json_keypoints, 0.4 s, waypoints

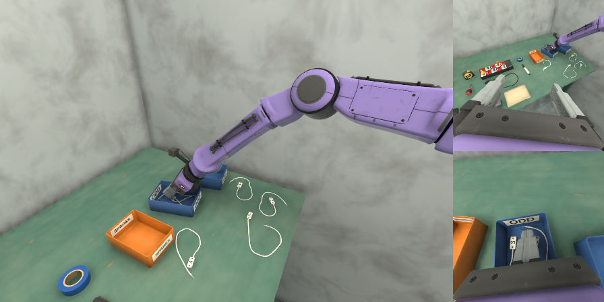R 603 -657 38, 65 -26 -72, -37 -93 0, 0. L 488 5 402, 40 -75 -52, -92 -36 -19, 94. Camera 516 -59 540, -16 -85 -51, -98 18 0
{"right": {"points": [525.1, -625.6, 123.8, 606.3, -647.7, 37.6, 598.8, -666.2, 37.7]}, "left": {"points": [439.7, 95.6, 464.8, 435.7, -15.1, 391.6, 540.0, 25.4, 413.3]}}

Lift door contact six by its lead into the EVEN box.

{"right": {"points": [525.0, -625.7, 123.8, 609.9, -638.5, 37.6, 595.0, -675.6, 37.7]}, "left": {"points": [439.8, 95.3, 463.9, 435.8, -15.5, 390.7, 540.1, 25.0, 412.5]}}
